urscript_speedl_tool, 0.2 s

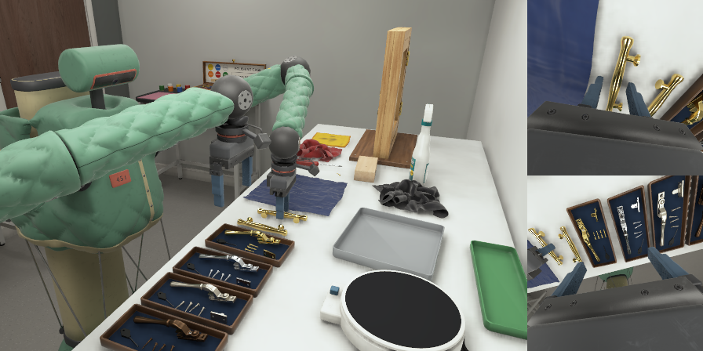R -66 370 798, 0 100 0, -45 0 -89, 110. L 57 537 1017, 0 100 0, -32 0 -95, 42. Base. Camera 558, 0 39 92, 100 0 0

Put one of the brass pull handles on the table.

speedl(in_tool([0.000, 0.000, 0.000, 0.00, 0.00, 0.00]), a=5) # right
rq_move(0) # right
speedl(in_tool([0.000, 0.000, 0.000, 0.00, 0.00, 0.00]), a=5) # left
rq_move(165) # left
set_base([0.000, 0.000, 0.00])
